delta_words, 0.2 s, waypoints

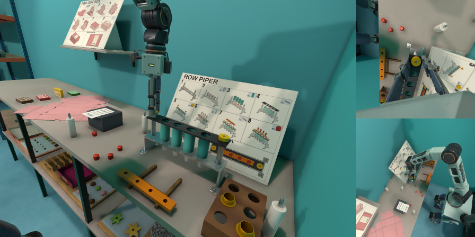R -69 193 533, 0 100 0, 12 0 99, 39. Base. Camera 1165, 3 39 92, 100 -8 0

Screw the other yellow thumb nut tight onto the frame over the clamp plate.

R ccw 26 B500500501
